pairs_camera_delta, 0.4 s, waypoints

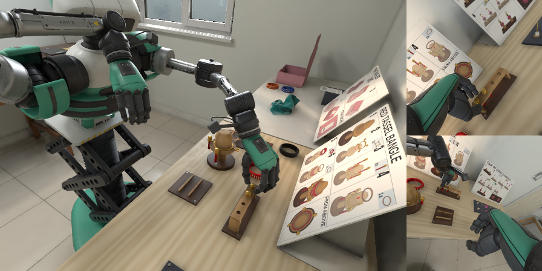R -167 -53 576, -6 84 54, 56 48 -67, 23, tips 15 28 125, 21 66 125, 4 66 125, -13 67 122, -28 68 109. L 136 133 598, -6 83 55, -62 -46 63, 23, tips 15 -28 124, 21 -66 125, 4 -66 125, -12 -67 122, -27 -68 109. Base. Camera 503, 6 -84 -55

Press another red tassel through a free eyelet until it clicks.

R: position x=+0 y=+0 z=+0 grip=+1 thumb thumb_x=+0 thumb_y=+0 thumb_z=+0 index index_x=+0 index_y=+0 index_z=+0 middle middle_x=+0 middle_y=+0 middle_z=+0 ring ring_x=+0 ring_y=+0 ring_z=+0 little little_x=+0 little_y=+0 little_z=+0 | L: position x=-1 y=+1 z=+1 grip=-16 thumb thumb_x=+0 thumb_y=-9 thumb_z=+0 index index_x=+0 index_y=+9 index_z=+0 middle middle_x=+0 middle_y=+7 middle_z=+0 ring ring_x=+0 ring_y=+9 ring_z=+0 little little_x=+0 little_y=+10 little_z=+0
